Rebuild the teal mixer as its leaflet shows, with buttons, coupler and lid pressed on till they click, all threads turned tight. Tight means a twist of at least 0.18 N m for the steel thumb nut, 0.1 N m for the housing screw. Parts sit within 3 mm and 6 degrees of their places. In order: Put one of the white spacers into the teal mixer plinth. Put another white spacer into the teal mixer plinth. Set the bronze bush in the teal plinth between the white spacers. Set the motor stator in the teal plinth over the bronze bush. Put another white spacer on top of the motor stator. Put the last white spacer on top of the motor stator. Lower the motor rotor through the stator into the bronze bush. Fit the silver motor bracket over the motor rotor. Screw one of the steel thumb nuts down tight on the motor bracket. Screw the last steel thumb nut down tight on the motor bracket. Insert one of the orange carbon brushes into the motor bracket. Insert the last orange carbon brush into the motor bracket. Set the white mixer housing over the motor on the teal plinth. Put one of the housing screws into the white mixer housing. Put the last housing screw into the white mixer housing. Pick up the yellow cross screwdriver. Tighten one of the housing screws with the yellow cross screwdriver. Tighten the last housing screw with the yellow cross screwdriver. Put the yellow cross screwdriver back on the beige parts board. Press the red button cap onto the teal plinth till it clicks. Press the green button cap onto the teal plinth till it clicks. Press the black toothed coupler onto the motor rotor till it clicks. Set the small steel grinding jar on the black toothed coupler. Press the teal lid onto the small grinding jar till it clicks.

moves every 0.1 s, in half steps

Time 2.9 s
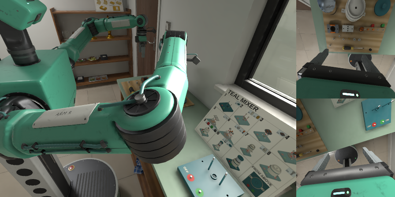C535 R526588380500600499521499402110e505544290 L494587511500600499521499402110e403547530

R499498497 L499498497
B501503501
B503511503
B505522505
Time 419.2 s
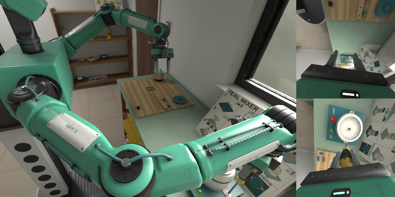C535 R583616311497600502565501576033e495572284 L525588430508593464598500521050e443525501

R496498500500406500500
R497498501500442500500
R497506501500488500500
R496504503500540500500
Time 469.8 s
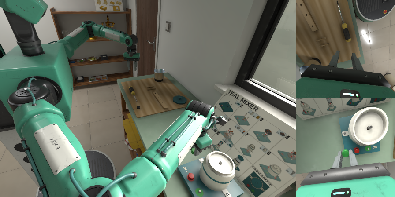C535 R554631338514599505536500407023e482578268 L475618511499600500401499514040e392553552

R509490393
R509502397
R505530418
R504558442e481502484
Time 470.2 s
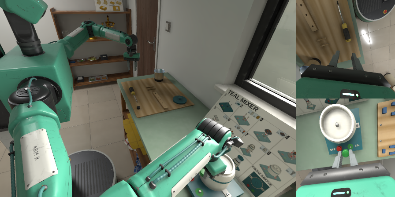C535 R556633317514599506536500407023e472578260 L475618511499600500401499514040e392553552

R502572470
R500570491
R498556499
R498536499
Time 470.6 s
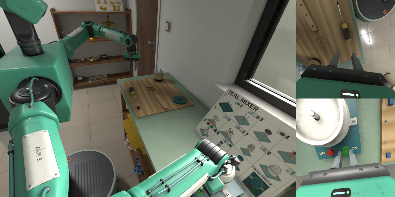C535 R556648312514599505536500407023e471580259 L476618511499600500401499514040e392553552

R497516501
R497502501
hold
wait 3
R498496504
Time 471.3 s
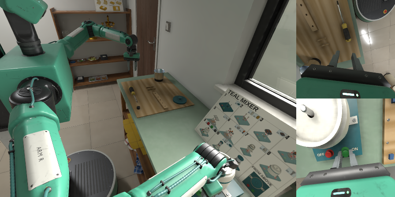C535 R556651312514599505536500407023e472580259 L476618511499600500401499514040e392553552

R497496505
hold
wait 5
R498500499
R498506499
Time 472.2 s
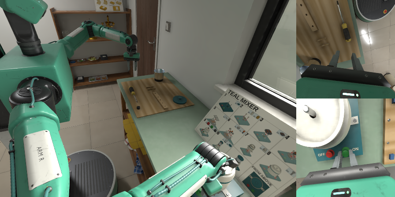C535 R556651313514599505536500407023e472580259 L476618511499600500401499514040e392553552

R497508501
R497508501
R497508501500498500500
R497508501
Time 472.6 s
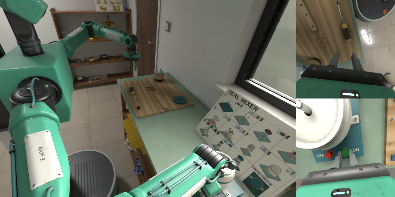C535 R556653313514599505536500407023e472581260 L476618511499600500401499514040e392553552

hold
hold
hold
R497504501
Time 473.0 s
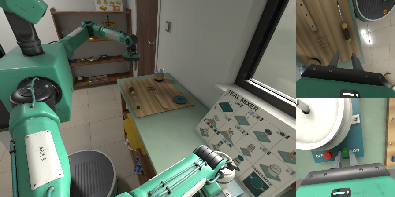C535 R556654313514599505537500407023e472581260 L476618511499600500401499514040e392553552

R497510501
R497514501
R497520501
R496526500
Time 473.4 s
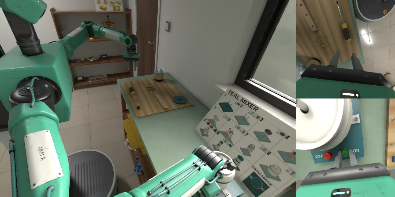C535 R556654313515599506537500407023e472581260 L475618511500600500401500514040e392553552

R496532500
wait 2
R496532500
hold
R496530500
R496522500
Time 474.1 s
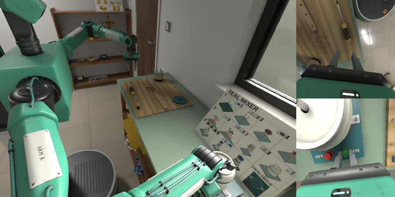C535 R556655313516599505536499407022e472582260 L475618511500600500401500514040e393553552

R496512500
R496504500
R496496500
R497494501
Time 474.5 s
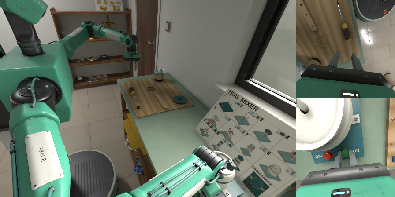C535 R556655313514599505537500407022e472582260 L476618511499600500401499514040e392554552

hold
hold
hold
R497496501
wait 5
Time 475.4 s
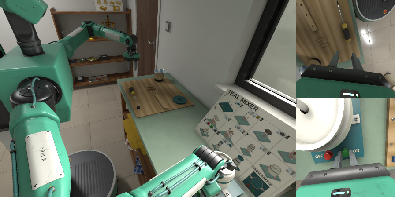C535 R556655313514599505537499407022e472582260 L476618511499600500401499514040e392553552

hold
hold
R497498501500500500510
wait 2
R496482503
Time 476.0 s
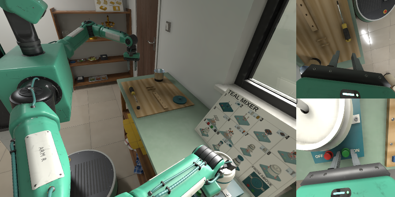C535 R556654313514599505537499407032e472582260 L475618511499600500401499514040e392553552

R495460506
R483448525
R471448555501500503500
R460464576500500504500
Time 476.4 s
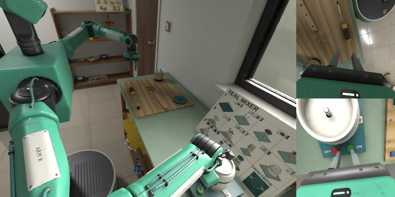C535 R553645319514599505537500407032e472580260 L475618511499600500401499514040e392553552

R456486590
R453498595499500502500
R450502596498500504500e539500533
R448502595
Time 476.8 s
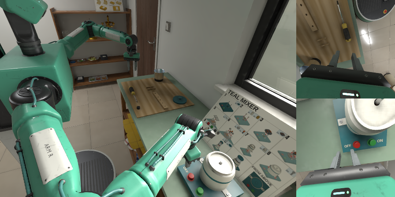C535 R543644339511599504536500407032e479581265 L476618511499600500401499514040e392553552

R451500594498500504500
R451500594
R450500596501500503500
R448502595500500504500e547506554
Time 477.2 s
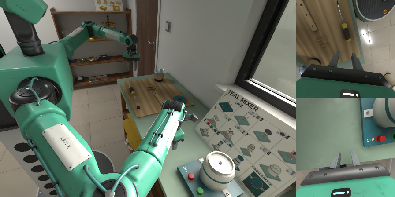C535 R533644360510599503536500407032e488582274 L476618511499600500401499514040e392553552

R449502593e550502565
R450500596499500502500
R451500594500500504503
R451500594500500504500
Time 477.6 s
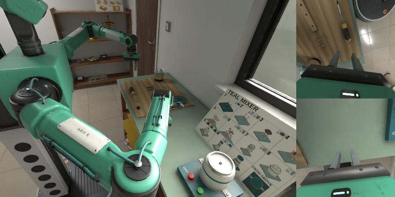C535 R522645381507600502536500407034e499584289 L475618511499600500401499514040e392554552

R451502594
R449500593499500502500e540504591
R449500593498500504500
R451500594500500504500
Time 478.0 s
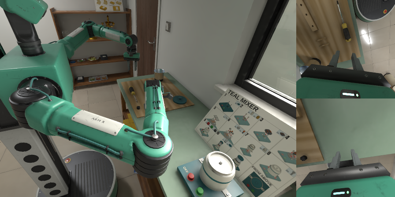C535 R512645402505600501536499407035e508585309 L475618511499600500401499514040e392553552

R451502594
R449500593501500503500
R449500593499500502500e514506603
R449500593499500502500e507506606
